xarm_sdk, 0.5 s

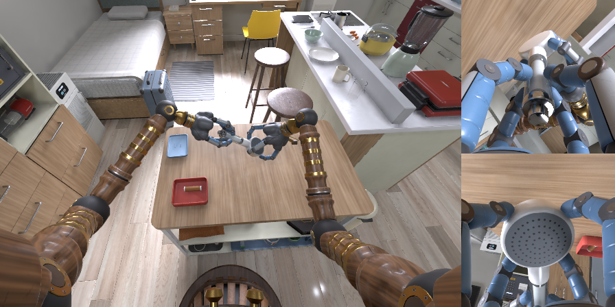R 721 -101 117, 16 59 -80, -76 59 29, 87, tips 0 -54 178, 55 -2 178, 2 52 177, -52 0 178. L 706 30 203, 11 -81 -58, 99 7 8, 29, tips 0 24 177, 24 0 178, 0 -25 177, -24 0 177. Base. Head 2 53. Camera 112 2 860, 60 2 -80, 3 -100 0
right.set_servo_cartesian([721.0, -101.1, 116.9, 160.2, 32.3, -138.9])
right.set_gripper_position(378)
right.move_thumb(0.0, -54.5, 178.5)
right.move_index(54.6, -2.5, 177.9)
right.move_middle(1.9, 52.0, 177.1)
right.move_ring(-52.0, -0.3, 177.6)
left.set_servo_cartesian([706.2, 29.8, 203.0, 172.2, 54.4, 88.0])
left.set_gripper_position(124)
left.move_thumb(0.0, 23.7, 177.2)
left.move_index(23.9, 0.2, 177.6)
left.move_middle(0.1, -24.5, 177.2)
left.move_ring(-24.3, 0.1, 177.3)
base.move(0.0, 0.0, 0.0)
head.move(1.7, 52.6)

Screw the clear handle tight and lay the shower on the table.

right.set_servo_cartesian([721.2, -101.5, 116.8, 160.1, 32.3, -138.9])
right.set_gripper_position(314)
right.move_thumb(-1.0, -28.9, 170.2)
right.move_index(16.5, 0.1, 163.9)
right.move_middle(1.9, 13.6, 160.1)
right.move_ring(-14.8, -0.8, 161.6)
left.set_servo_cartesian([705.8, 30.8, 203.7, 194.0, 53.8, 114.8])
left.set_gripper_position(149)
left.move_thumb(0.0, 26.9, 177.0)
left.move_index(27.1, 0.3, 177.5)
left.move_middle(0.2, -27.6, 177.2)
left.move_ring(-27.2, 0.0, 177.3)
base.move(0.1, 0.0, 0.0)
head.move(1.8, 52.5)
